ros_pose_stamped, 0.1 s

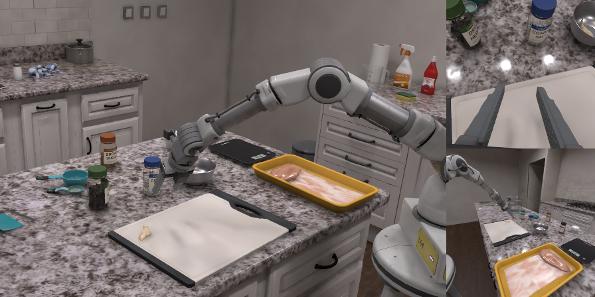R 710 -181 1020, 30 -53 -80, -87 -49 -1, 49. Camera 576 1142 1639, -1 -94 -35, -100 -1 6
pose: {position: {x: 0.7096, y: -0.1807, z: 1.0203}, orientation: {x: 0.817, y: -0.480, z: 0.277, w: 0.159}}
gripper: {position: 0.0493}

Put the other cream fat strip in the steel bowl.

pose: {position: {x: 0.7251, y: -0.1242, z: 1.0123}, orientation: {x: 0.803, y: -0.504, z: 0.269, w: 0.170}}
gripper: {position: 0.0583}
